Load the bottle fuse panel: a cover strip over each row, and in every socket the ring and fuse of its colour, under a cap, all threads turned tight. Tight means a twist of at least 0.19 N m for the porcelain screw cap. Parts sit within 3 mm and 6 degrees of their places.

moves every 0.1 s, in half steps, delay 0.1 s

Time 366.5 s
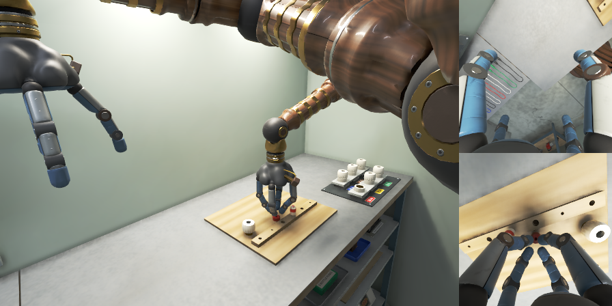C517 R535613439501600499407501537016t500482679i518500679m500518679r482500679e622500475 L425526343500600500575500566195t500610679i610500679m500390679r390500679e519467386

R500512498i499500500
R498504500
R497504506
R493504513i503501502
R492504519
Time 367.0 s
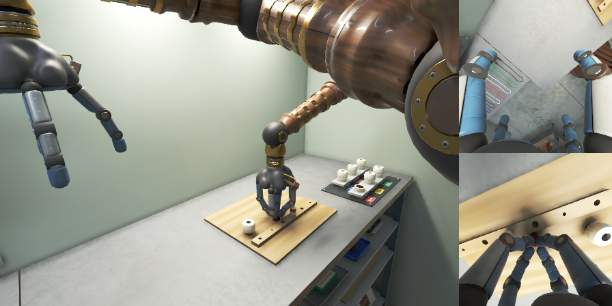C517 R534615440501600499407501537014t500483679i514499677m500517679r483500679e622501475 L425526343500600500575500566195t500610679i610500679m500390679r390500679e519467387

R490504522i504501503
R490504520i505501503
R493504515
R496504509t500498499i509502503m500502500r497500500
R497500504i510502503
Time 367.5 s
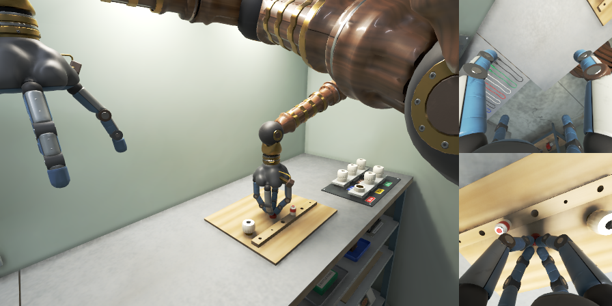C517 R532615445501600499407501537015t500482679i514499678m500517679r483500679e622502475 L425526343500600500575500566195t500610679i610500679m500390679r390500679e519467387

R500494500m500502500
R503488493t500494500i515503503m500507500r493500500
R505486487t500497500i510501502m500504500r497500500e498486500
R504490491t500493501i506499500m500508500r493500500e498490500
R501494494i500499498r495500500
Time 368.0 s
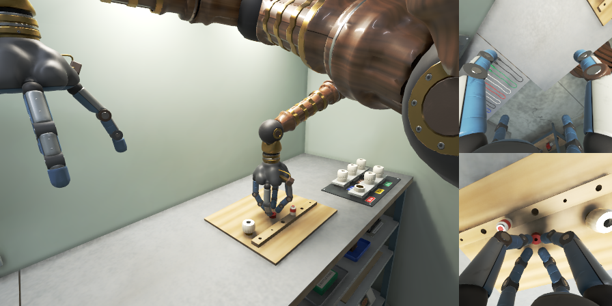C517 R532613444501600500407501537026t500477678i529501681m500523679r477500679e622500475 L425526343500600500575500566195t500610679i610500679m500390679r390500679e519467386

R500496498t500496500
hold
hold
hold
hold
R501498496500478500500t500501499i499499499m500498499r502500499
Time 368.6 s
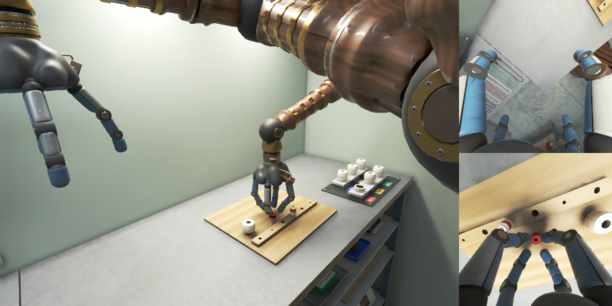C517 R532612444501600500407501537035t500472679i528501679m500528679r473500679e622500475 L425526343500600500575500566195t500610679i610500679m500390679r390500679e519467386

R501498496500454500500t500504498i494499497m500493497r507500497
R501498494500442500500t500501500i499500500m500499499r501500499e492496498
R501500494500442500500t500503499i495500498m500495498r505500498
R501504494500456500500t500506497i491500496m500491496r509500496
R501510496500474500500t500508496i488500494m500487494r512500494
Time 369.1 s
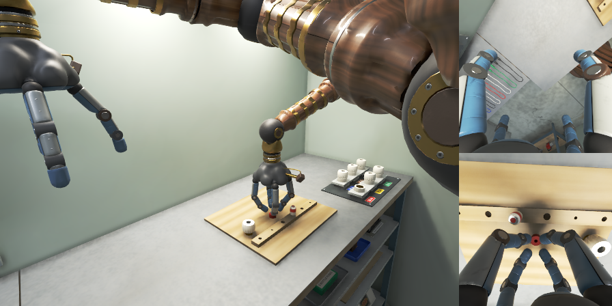C517 R532613443501600500400501491024t500477677i522500676m500521676r479500676e621499475 L425526343500600500575500566195t500610679i610500679m500390679r390500679e519468386

R501516496500488500500i492500497m500491496r509500496
R502520498t500494504i509500505m500510505r490500505e490514498
R502516498e492508498 Le496504501
R500510498m500513507r487500507
R500514498i510500505m500513506r488500506
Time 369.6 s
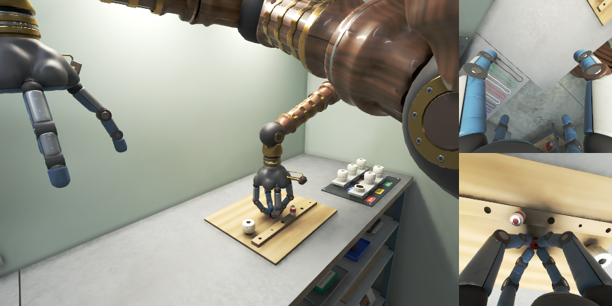C517 R532616443500600500401500486021t500475679i524500678m500516673r476500678e620500475 L425526343500600500575500566195t500610679i610500679m500390679r390500679e519467386

R502514498500500500500t500503500i500500501m500510506r500500501
Rt500505500i492500500m500503507r506500500
Rt500505500i489500500m500501507
Rt500500499i494500500m500505507r506500500
Rt500500499i495500500m500505506r506500500
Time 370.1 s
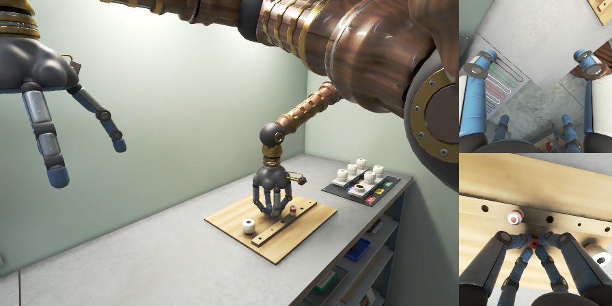C517 R532616442500600500401499485014t500476680i519500680m500510673r479500680e621501475 L425526342500600500575500566195t500610679i610500679m500390679r390500679e519468386

Rt500505498i495500497m500507504r504500498
Rt500509497i491500495m500503502r508500495
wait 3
Rt500504498i494499497r504499498
Rt500501499i498500499m500500501r501500499
Rt500499500i501500500m500501500r499500500
Rt500499500i502500500r498500500
Rt500498500i502500500m500503501r498500500
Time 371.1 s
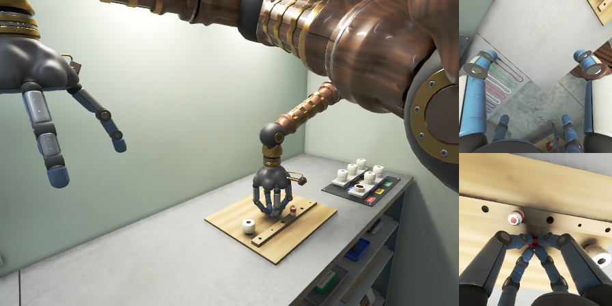C517 R532616443500600500401500485015t500477679i519501679m500511672r481501678e620501475 L425526343500600500575500566195t500610679i610500679m500390679r390500679e519468386

Rt500498500i503500500m500504501r497500500
Rt500496500i504500500m500506502r495500501
Rm500507504
Rm500508504
Rt500501500m499508506
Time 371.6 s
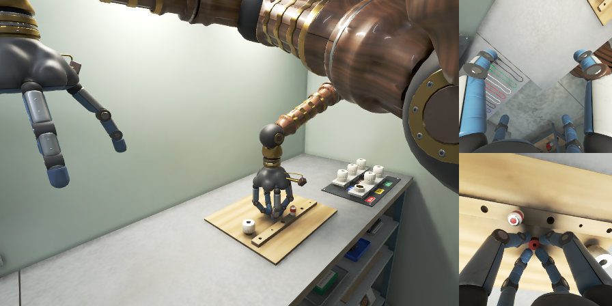C517 R532617443500600500401500485021t500472679i524501679m500513670r476501679e620501475 L425526343500600500575500566195t500610679i610500679m500390679r390500679e519468386

Rm499509506r500500499
Rm499509507r501500500
Rm499510507
Rm500511508
Rm499512508
Rt500504500i497499500m500520511r502499501
Rt500506500i495499500m500516509r504499501
Rt500506499i495499500m500515508r505499500
Rt500506500i494500500m500514508r507500500
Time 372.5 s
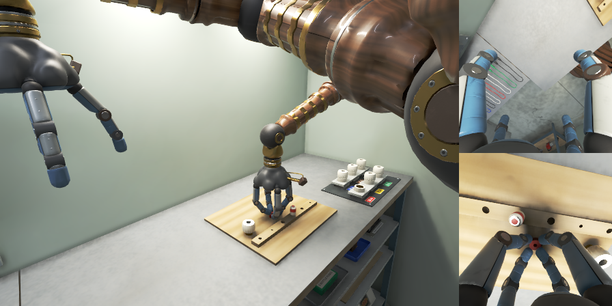C517 R532616443500600500401500485016t500478679i521500680m500514671r478500680e621501475 L425526343500600500575500566195t500610679i610500679m500390679r390500679e519468386

Rt500503498i495500497m500510506r506500497
Rt500507496i489500493m500504504r512500493
Rt500511493i483499490m500498501r517499489
hold
Rr516500491
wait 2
R502504498t500505497i492500496m500499500r508500496
R502496498t500499500i499500500m500499500r500499500
R500490498i501500500m500501500r499500500
R500484498t500497501i502499500m500502500r499499500
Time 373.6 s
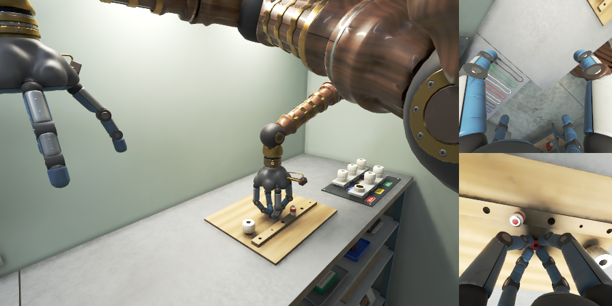C517 R532616443500600500401500486014t500480678i521501679m501513671r479501679e621500475 L425526343500600500575500566195t500610679i610500679m500390679r390500679e519468386

R500480498t500497500i503499499m500504500r498500499
R500480498t500494500i507499500m500510504r493500500
Rm500512506
Rm499510506
hold
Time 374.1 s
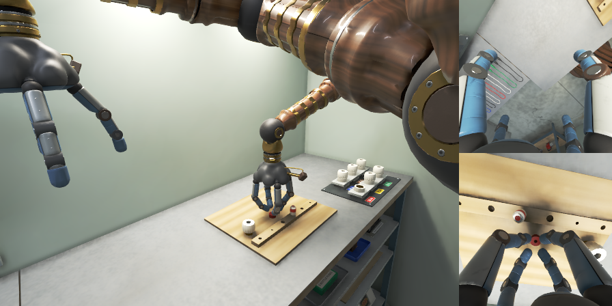C517 R532612443500600500401500486031t500473679i527500679m501524676r474500679e622499475 L425526343500600500575500566195t500610679i610500679m500390679r390500679e519467386

Rm500502502
R501498496
Rm500500501
hold
R500506498
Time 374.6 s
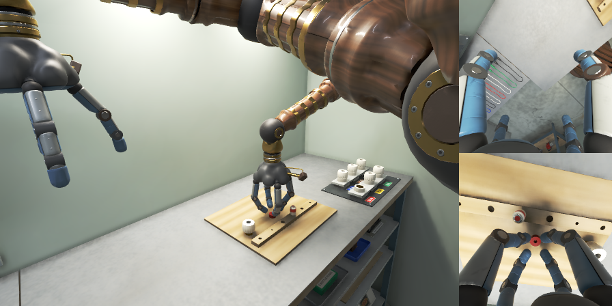C517 R532612443500600500401500486035t500473679i528500679m500528679r473500679e621499475 L425526343500600500575500566195t500610679i610500679m500390679r390500679e519468386

R500512498
R500518498
R500518498
R500514498e490506498
R500508498e490506498
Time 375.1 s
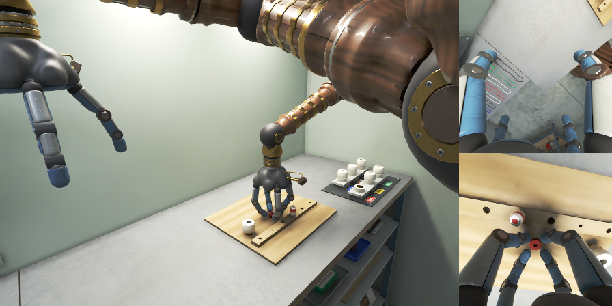C517 R532617443501600500401501486035t500473679i528500679m500527679r473500679e620501475 L425526343500600500575500566195t500610679i610500679m500390679r390500679e519468386

R500504498e494508499
hold
R502502498m500501500r499500500
Rt500505500i495500500m500495500r505500500
Rt500511500i489500500m500489500r511500500
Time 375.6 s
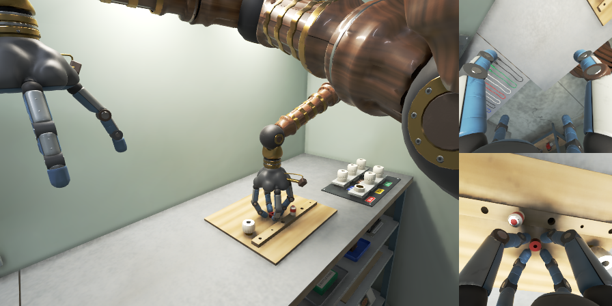C517 R532617443500600500401500486033t500474679i527500679m500527679r474500679e620501475 L425526343500600500575500566195t500610679i610500679m500390679r390500679e519468386

Rt500503499i498500499m500498499r502500499
Rt500506497i491500496m500491496r509500496
Rt500508494i486500492m500486492r513500492
Rt500510495i485500492m500485492r515500492
Ri486501493m499486493r514500493
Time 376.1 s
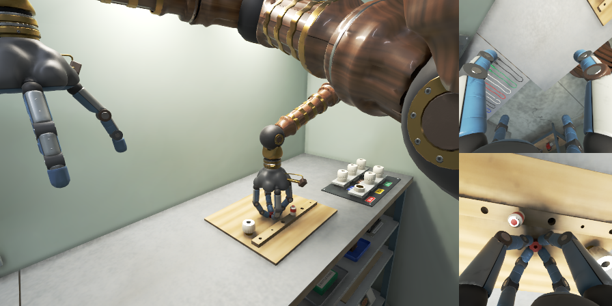C517 R532618443500600500401500486021t500480677i520500677m501520677r480500677e620501475 L425526343500600500575500566195t500610679i610500679m500390679r390500679e519468386

hold
hold
R500496498
R500490498
R500486498
R500484498
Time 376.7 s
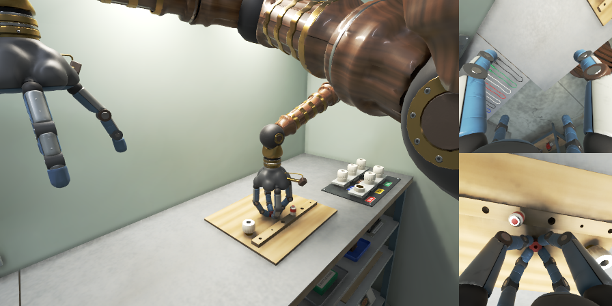C517 R532616443500600500401500486021t500480677i520500677m501520677r480500677e621501475 L425526343500600500575500566195t500610679i610500679m500390679r390500679e519468386

R500482498
R500482498
R500482498
R500482498
R501482496
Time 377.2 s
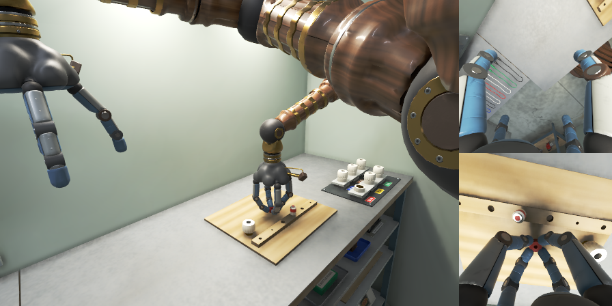C517 R532611443500600500401500486021t500480677i520500677m501520677r480500677e622498475 L425526343500600500575500566195t500610679i610500679m500390679r390500679e519468386

R501482496r513499493
R500482498
R500484498e496488499
R502484498
R504484501
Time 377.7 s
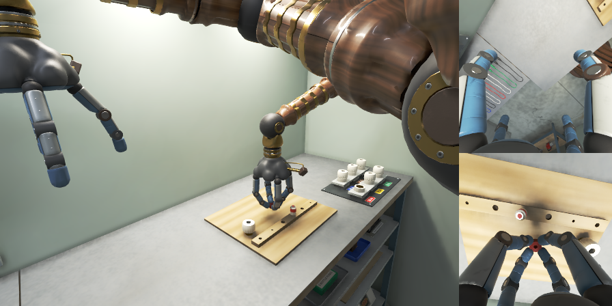C517 R533607443500600500401500486021t500480677i520500677m500520677r480500677e622494475 L425526343500600500575500566195t500610679i610500679m500390679r390500679e519467386

R519484506500502500500
R537482511500504500500
R561484520500504500500
R580488528500504500500e577480503
R599494533500506500500e596478498
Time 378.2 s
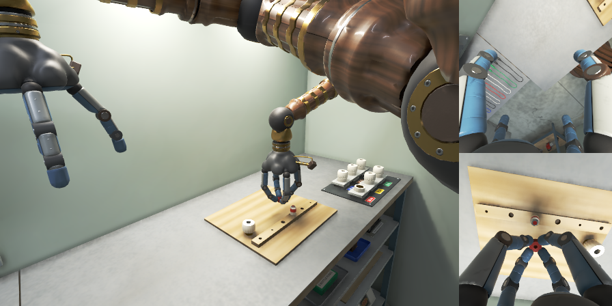C517 R545603448500600500401500489021t500480677i520500677m500520677r480500677e636490475 L425526343500600500575500566195t500610679i610500679m500390679r390500679e519467386

R613498538500506500500e609482492
R616498541500506498500e612484487
R616496541500506498500e614482479
R616498541500506498500e611482472
R616498541500506500500e611482464
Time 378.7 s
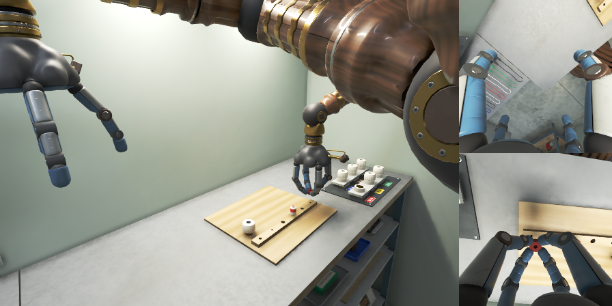C517 R577603459500600500400500495021t500480677i520500677m500520677r480500677e669484470 L426526343500600500575500566195t500610679i610500679m500390679r390500679e519468386

R614498540500506500500e604482459
R614498540500506498500e596482455
R613498538500506498500e589484452
R609498537500506498500e585486449
R597498535500506498500e568488454
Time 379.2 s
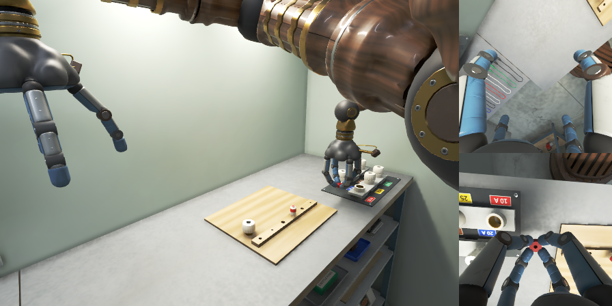C517 R609603470500600500400500500021t500480677i520500677m500520677r480500677e697479455 L425526343500600500575500566195t500610679i610500679m500390679r390500679e518468386

R584500528500506498500e552490461
R567504521500506498500m498487493r513498493e538496471
R552508516500506498500e528502479
R535508511e516506489
R519508506e511508496
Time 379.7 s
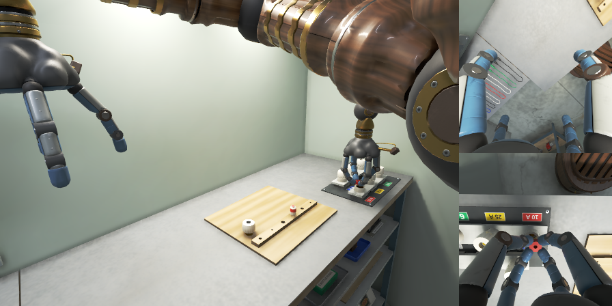C517 R626605476501600499400501505021t500480677i520500677m500520677r480499677e709478447 L425526343500600500575500566195t500610679i610500679m500390679r390500679e518468386

R508504502e502504502
R500500498502502500500e497502504
hold
hold
hold
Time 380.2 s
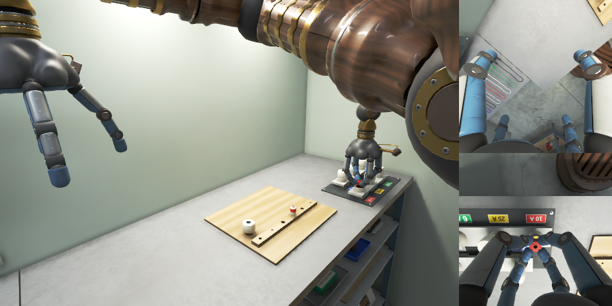C517 R627606477500600500400500506021t500480677i520500677m500520677r480499677e709478446 L425526343500600500575500566195t500610679i610500679m500390679r390500679e518468386

hold
R500502498
R501504496
R499506496
R498506498
R500502498i487500493m500487493r513500493
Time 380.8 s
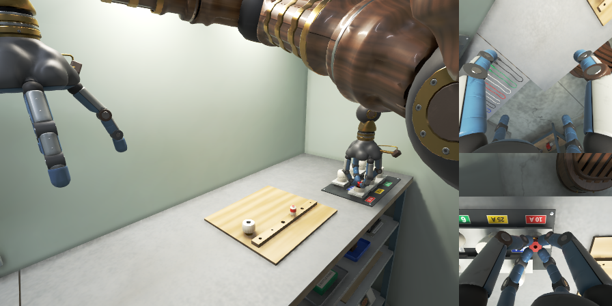C517 R627607477500600500400500506021t500480677i520500677m500520677r480499677e709479447 L425526343500600500575500566195t500610679i610500679m500390679r390500679e518468386

hold
hold
hold
Rt500505498i493500497m500493497r507499497
Rt500499500i499500500m500499500r501500500
Ri501500500m500501500r499500500
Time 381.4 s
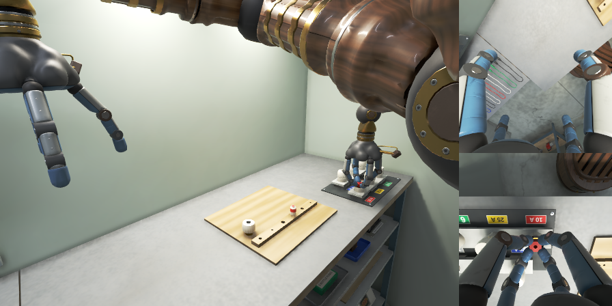C517 R627607477500600500400500506022t500479678i521499678m500521678r479500678e709479447 L425526343500600500575500566195t500610679i610500679m500390679r390500679e518468386

Rt500499499i501500499m500502499r498500499
Rt500498499i502500499m500502499r498500499
Rt500497500i503500500m500503500r497500500
Ri503500500
Rt500497501i503500501m500503501r497500501
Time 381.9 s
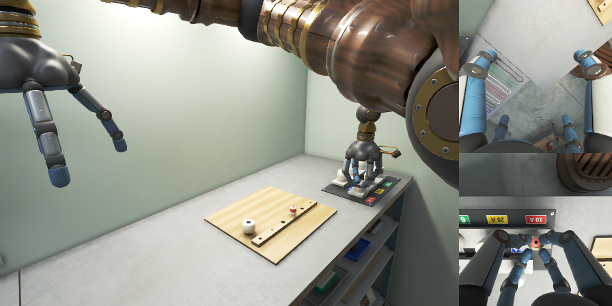C517 R627607477500600500400500506029t500476678i524499678m500524678r476500678e709479447 L425526343500600500575500566195t500610679i610500679m500390679r390500679e518468386

Ri503501501m500503501r497500501
Rt500498501
Rt500498501r498500501
hold
Rm500501500
R499494496t500501500m500500501r501500500
R495486495
R483478491
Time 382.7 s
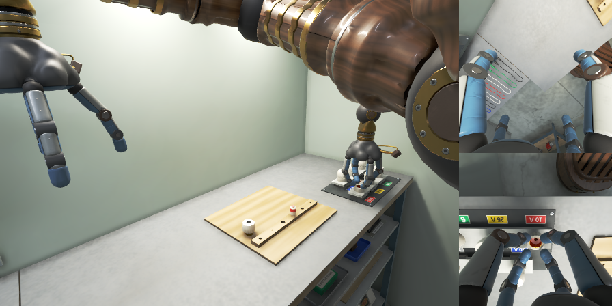C517 R627606476500600500400500506034t500473679i527500679m500527679r473500679e709479447 L425526343500600500575500566195t500610679i610500679m500390679r390500679e518468386

R469470482
R448472472e465488524
R428484462r499500500e448498539
R411494454e433512550
R400498448e422518556
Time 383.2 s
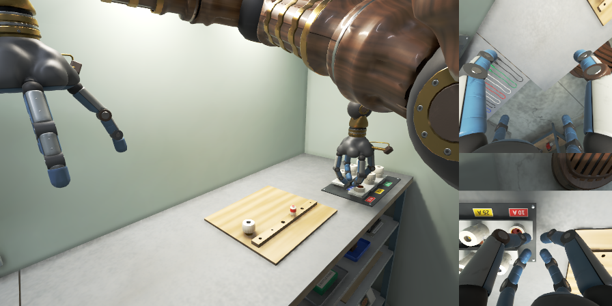C517 R611601469501600500400501506034t500473679i527500679m500527679r473500679e699477454 L425526343500600500575500566195t500610679i610500679m500390679r390500679e518468386

R395498443e409522558
R393500443e402524556
R393500443e396526551
R393498443e389526546
R392498445e389526540
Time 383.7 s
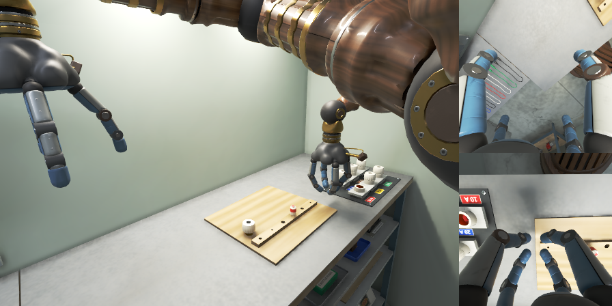C517 R581601454501600500400501506034t500473679i527500679m500527679r473500679e671482469 L425526343500600500575500566195t500610679i610500679m500390679r390500679e519468386

R396498445e388526531
R406498449e398524523
R417498456e410522515
R431498464e425518510
R449498470e438514504
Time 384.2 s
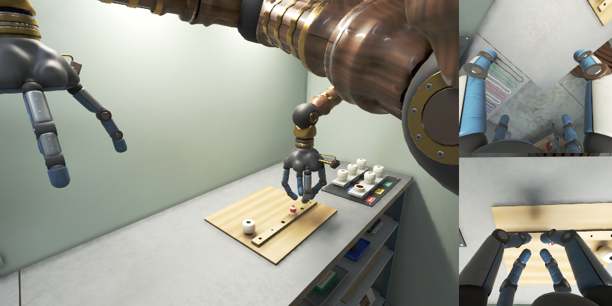C517 R556602442501600500400501506034t500473679i527500679m500527679r473500679e644488475 L425526343500600500575500566195t500610679i610500679m500390679r390500679e519468386

R463498479e458512504
R476498485e475510503
R487498491e485506501
R495500495e496506501
Re496504499
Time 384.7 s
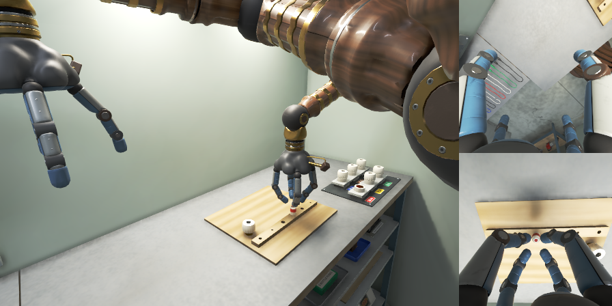C517 R550602439501600500400501506034t500473679i527500679m500527679r473500679e638489475 L425526343500600500575500566195t500610679i610500679m500390679r390500679e519468386

hold
hold
hold
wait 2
R501504496
R501512496
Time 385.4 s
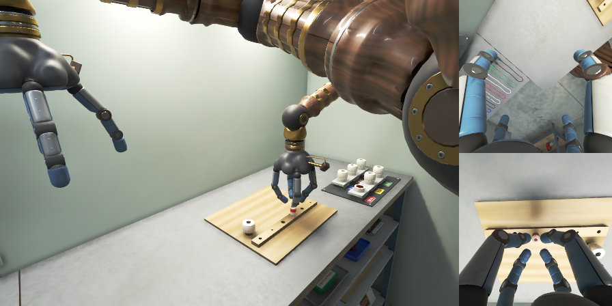C517 R550602439501600500400501506034t500473679i527500679m500527679r473500679e638489475 L425526343500600500575500566195t500610679i610500679m500390679r390500679e519468386

R501522496
R500528498
R500528498
R500522498
R501514496
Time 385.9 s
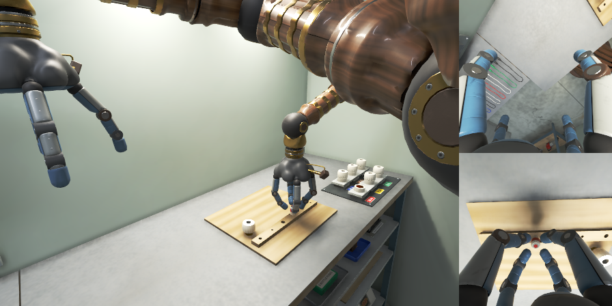C517 R550609439501600500400501506034t500473679i527500679m500527679r473500679e636495476 L425526343500600500575500566195t500610679i610500679m500390679r390500679e519468386

R501506496
hold
R500500498
Rt500505500i495500500m500493499r506500500e496496501
Rt500511500i490500500m500488499r511500500
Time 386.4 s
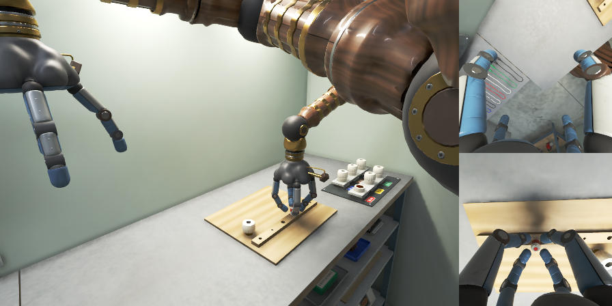C517 R550610439500600500400500506031t500475679i526500679m500526679r474500679e636495476 L425526343500600500575500566195t500610679i610500679m500390679r390500679e519467386

Rt500512500i488500500m500488500r512500500
Rt500502499i497500499m500496499r504500499
Rt500504496i493500495m500491494r507500495
Rt500509493i487500491m500485490r513500491
Rt500512494i484500491m500483490r515500491
